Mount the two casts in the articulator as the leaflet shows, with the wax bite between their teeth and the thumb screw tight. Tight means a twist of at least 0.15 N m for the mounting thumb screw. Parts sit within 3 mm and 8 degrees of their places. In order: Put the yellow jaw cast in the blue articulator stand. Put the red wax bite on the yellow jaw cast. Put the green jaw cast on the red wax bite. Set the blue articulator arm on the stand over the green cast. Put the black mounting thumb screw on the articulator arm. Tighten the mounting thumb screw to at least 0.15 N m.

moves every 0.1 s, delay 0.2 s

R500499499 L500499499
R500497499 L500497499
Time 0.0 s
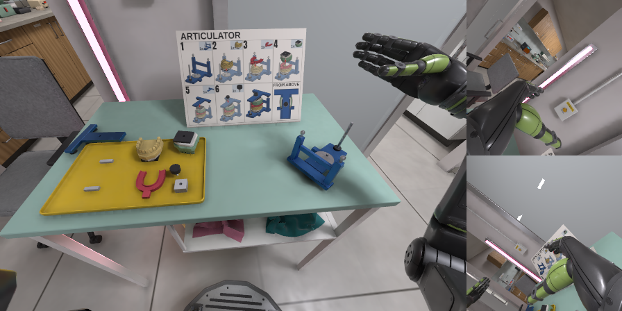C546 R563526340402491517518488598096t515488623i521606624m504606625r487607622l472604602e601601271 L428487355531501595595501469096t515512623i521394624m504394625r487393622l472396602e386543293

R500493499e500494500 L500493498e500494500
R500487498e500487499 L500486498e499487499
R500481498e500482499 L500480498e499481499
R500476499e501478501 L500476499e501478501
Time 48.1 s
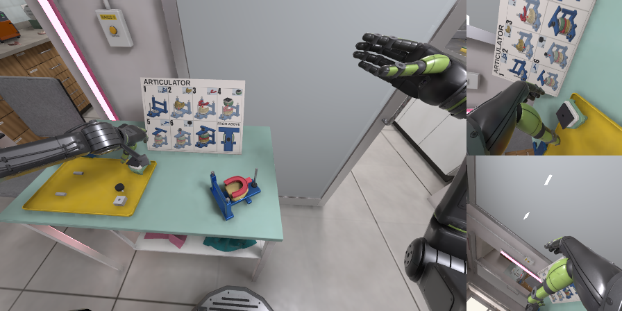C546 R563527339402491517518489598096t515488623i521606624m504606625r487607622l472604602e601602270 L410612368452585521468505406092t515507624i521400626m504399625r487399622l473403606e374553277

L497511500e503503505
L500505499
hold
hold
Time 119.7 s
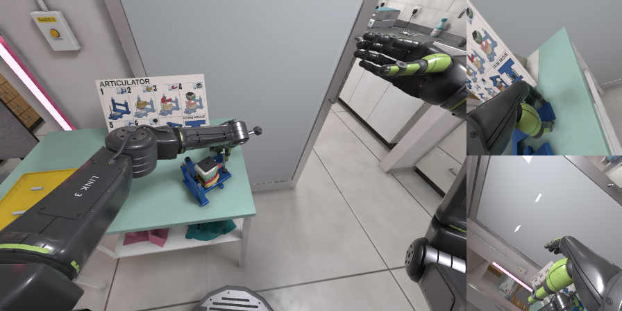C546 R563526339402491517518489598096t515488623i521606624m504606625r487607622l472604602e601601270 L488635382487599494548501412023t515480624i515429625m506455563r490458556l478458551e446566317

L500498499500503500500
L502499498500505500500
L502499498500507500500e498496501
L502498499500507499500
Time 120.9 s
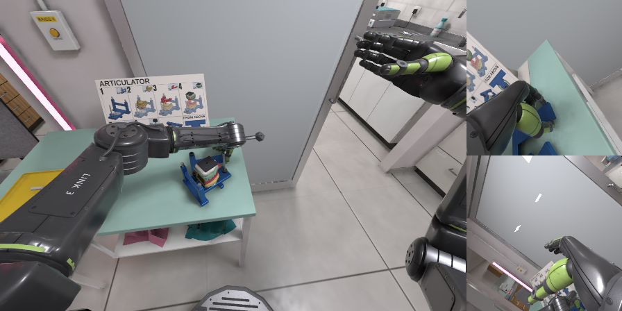C546 R563526339402491517518489598096t515488623i521606624m504606625r487607622l472604602e601601270 L491635381486599498524501403023t515480624i515430626m506455563r490457556l478458551e442563318

L501498499500506500500t500480495i503519494
L501499499500504500500t500483496i502516496
L500499499500502500500t500485497i502513497
Lt500487498i502511498
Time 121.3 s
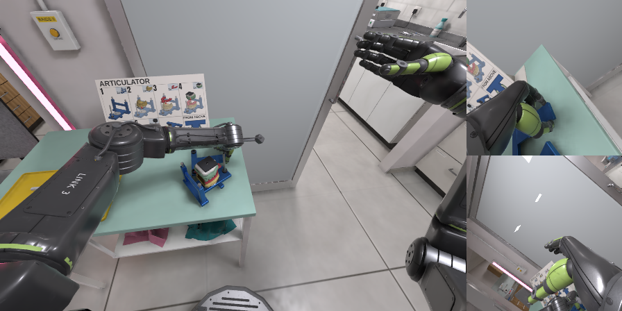C546 R563526339402491517518489598096t515488623i521606624m504606625r487607622l472604602e601601270 L492635381486599499515502401022t514480624i515430625m506455563r490457556l478458551e439563318

Lt500492499i502508499
Lt500491498i501509498
Lt500488498i501512497
Lt500485497i502515496
Lt499491498i501508498
Lt500491499
Lt500490498i501509498
Lt500491499i501508499
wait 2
L497497498i501509498
L494494498
L490490498500500499500
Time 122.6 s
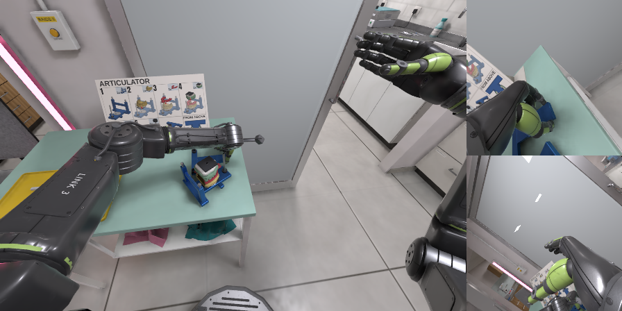C546 R563526339402491517518489598096t515488623i521606624m504606625r487607622l472604602e601601270 L493635381486599499514501401023t514480624i515429626m506455563r490457556l478458551e439563318

L486488497
L484486497500500499500t500490498i501509498
L484486497t500488498i501511498e485489499
L484486497500500499500t501486497i502513497
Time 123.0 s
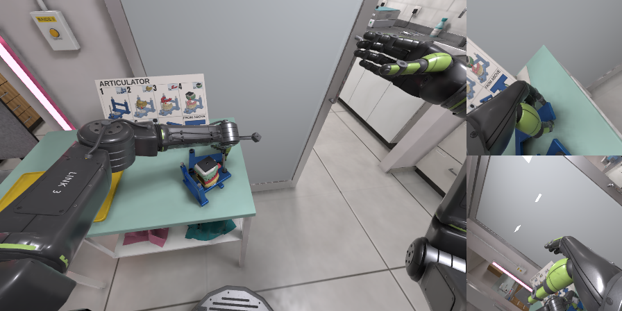C546 R563526339402490517518489598096t515488623i521606624m504606625r487607622l472604602e601601270 L489632380487599499514501401023t514480624i515430625m506455563r490457556l478458551e434561318

L483487496500500499500t501484496i502515496
L483486496500500499500t501482496i502517495
L483487497500500499500t501480495i502519494
L483487497500500499500
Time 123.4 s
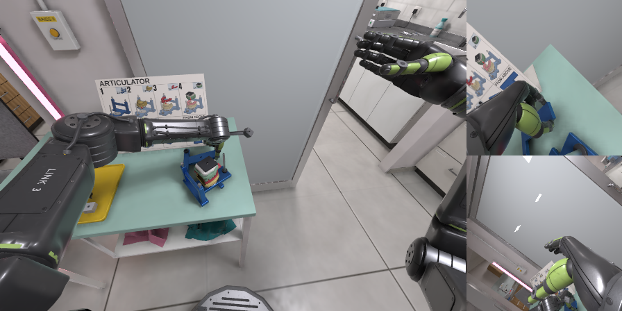C546 R563526339402490517518489598096t515488623i521606624m504606625r487607622l472604602e601601270 L482626380488599500514501401022t514479624i516430625m506455563r490457556l478458551e426557317

L483487497500500499500
L485485497500500499500
L486484497500500499500
L487483497500500499500
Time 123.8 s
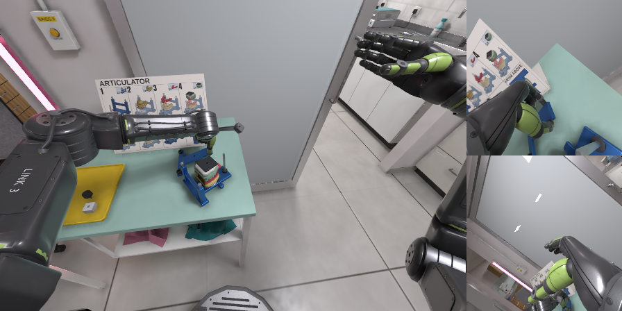C546 R563526339402491517518489598096t515488623i521606624m504606625r487607622l472604602e601601270 L475621379490599500514501401022t514479624i515430625m506455563r490457556l478458551e419554315

L486483497500500499500e488491495
L486483497500500498500e487489494
L486484497
L485485497500500499500
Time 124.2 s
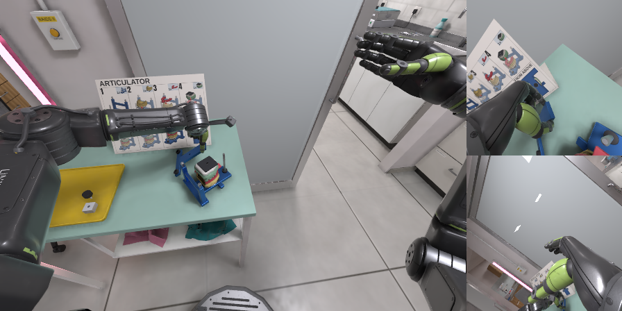C546 R563526339402491517518489598096t515488623i521606624m504606625r487607622l472604602e601601270 L470615378491600500514501401022t514479624i515430625m506455563r490457556l478458551e412551312

L484485497500500499500
L484487497500500499500
L485488497500500499500
L489491497500500499500
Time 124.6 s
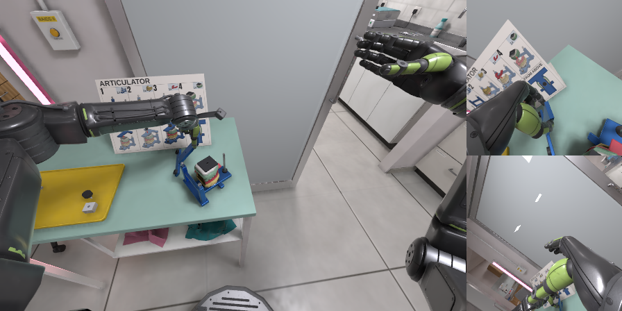C546 R563526339402491517518489598096t515488623i521606624m504606625r487607622l472604602e601601270 L464609377493600500514501401022t514479624i515430625m506455563r490457556l478458551e406547309

L493494497
hold
L499498499
hold
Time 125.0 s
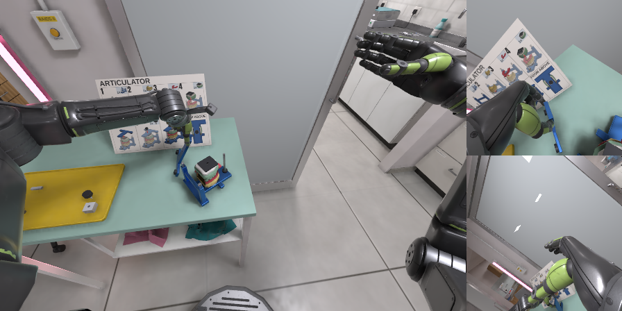C546 R563526339402491517518489598096t515488623i521606624m504606625r487607622l472604602e601601270 L459605376495600500514501401022t514479624i515430625m506455563r490457556l478458551e402546306

hold
hold
hold
L500499499
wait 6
L497498498501500498500
L494497498501500495500
L488495497502500492500
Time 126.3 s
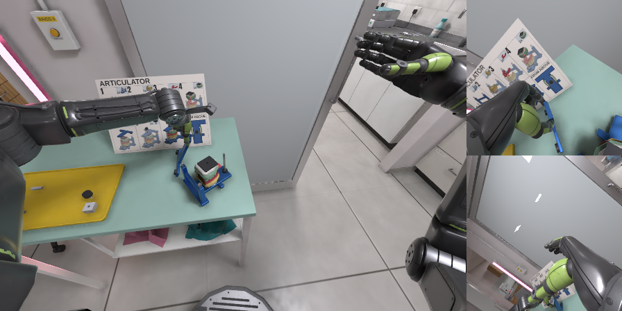C546 R563526339402491517518489598096t515488623i521606624m504606625r487607622l472604602e601601270 L459605376495600500514501401022t514479624i515430625m506455563r490457556l478458551e402546306

L484494496502500489500
L481494496502500487500
L480495496502500486500
L480496496502500486500
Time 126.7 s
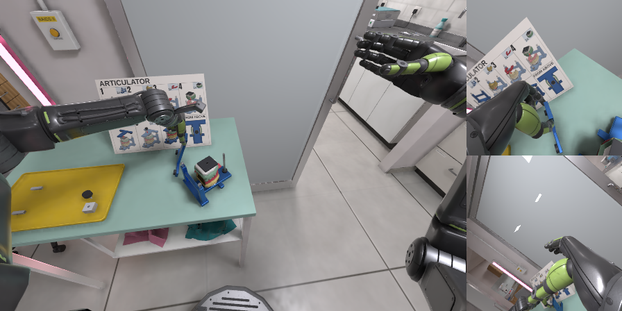C546 R563526339402491517518489598096t515488623i521606624m504606625r487607622l472604602e601601270 L455604376506600502514501401022t514479624i515430625m506455563r490457556l478458551e394547301

L481497496502500486500e478504476
L481498496502500486500e481504478
L480499495502500487500e483506478
L480500495503500486500e484506478
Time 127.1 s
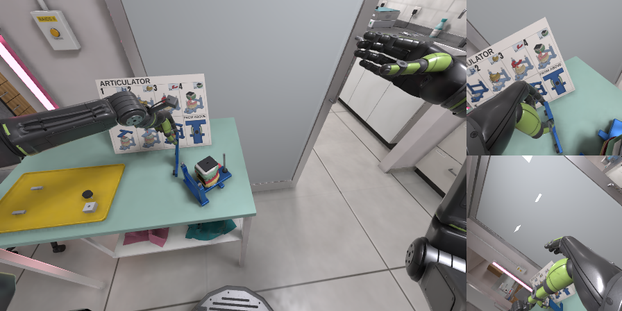C546 R563526339402491517518489598096t515488623i521606624m504606625r487607622l472604602e601601270 L448602375527596505514501401022t514479624i515430625m506455563r490457556l478458551e384550292

L480501495503500486500
L480502496502500486500
L481502496502500487500
L481503496502500487500
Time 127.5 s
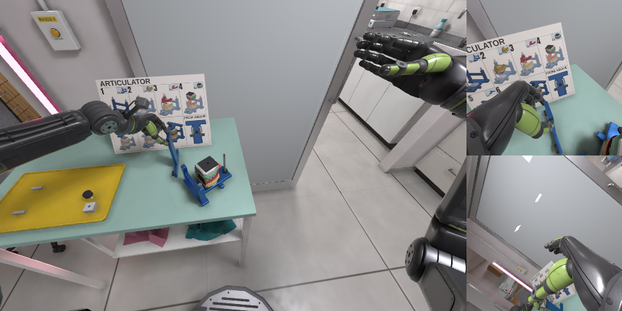C546 R563526339402491517518489598096t515488623i521606624m504606625r487607622l472604602e601601270 L440603374547588508514501401022t514479624i515430625m506455563r490457556l478458551e377553282

L481504496502500488500
L482504496502500490500
L482504497502499493500
L483505497501499496500
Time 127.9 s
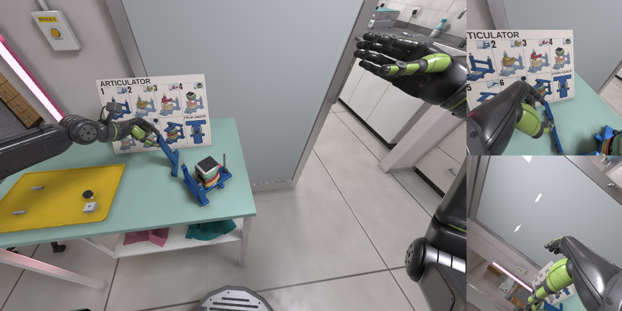C546 R563526339402491517518489598096t515488623i521606624m504606625r487607622l472604602e601601271 L433604373563577510514501401022t514479624i515430625m506455563r490457556l478458551e373555274

L484505497t502481495i503519495
L485506497
L485507496
L486507496
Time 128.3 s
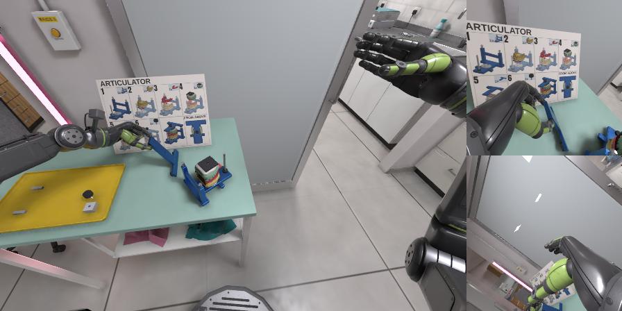C546 R563526339402491517518489598096t515488623i521606624m504606625r487607622l472604602e602601271 L425606372569572511515501401022t514479624i515430625m506455563r490457556l478458551e371557271

L488507497500500501500
L492505497
L495503498500500501500t502484497i502516496
Lt501490498i501510498
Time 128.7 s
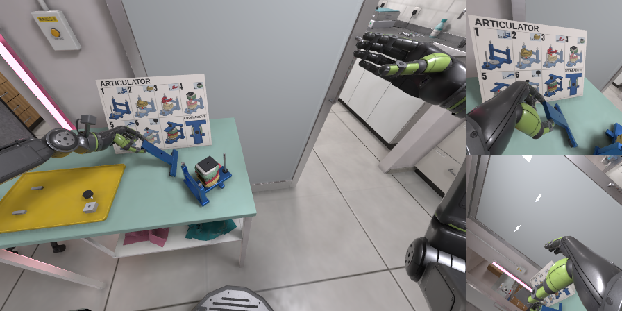C546 R563526339402491517518489598096t515488623i521606624m504606625r487607622l472604602e602601271 L419610371569572511515501401022t514479624i515430625m506455563r490457556l478458551e371559269

L501500499t501492499i501508499
L501499499
L501499499
hold
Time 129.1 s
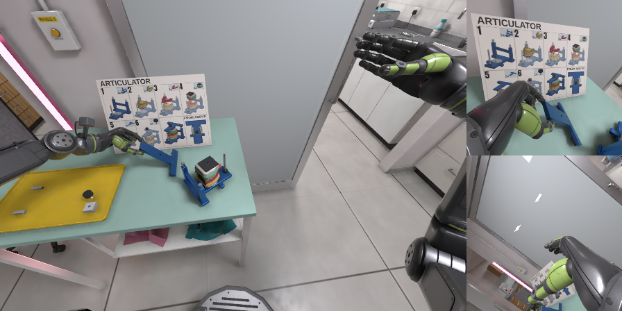C546 R563526339402491517518489598096t515488623i521606624m504606625r487607622l472604602e602601271 L417611371568572511515501401023t515480624i515429625m506454563r490457556l478458551e371559268

hold
L502498499
hold
L502499499
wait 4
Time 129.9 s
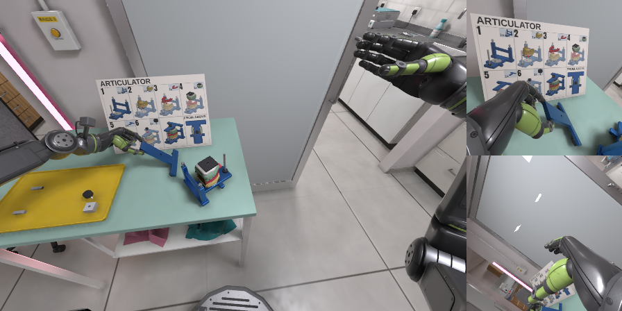C546 R563526339402491517518489598096t515488623i521606624m504606625r487607622l472604602e602601271 L418611371568572511515501401023t515480624i516430626m506455563r490457556l478458551e371559268

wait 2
L499500498500500502500
L497502498499500504500
L494504498499500505500
L492506498499501507500
L490509497498500508500
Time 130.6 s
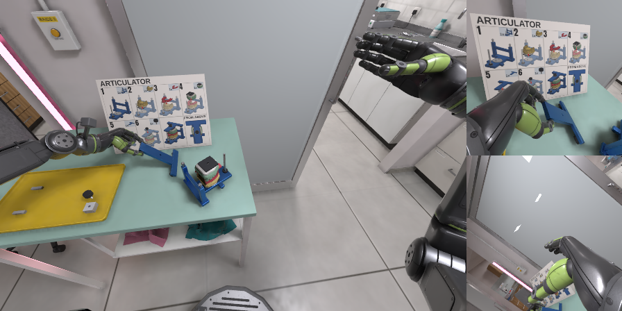C546 R563526339402491517518489598096t515488623i521606624m504606625r487607622l472604602e602601271 L417612370565575511515501401023t515480624i516430626m506455563r490457556l478458551e371559268

L490511497498500508500
L491512497499500508500
L492512497499500508500
L493512498499500508500
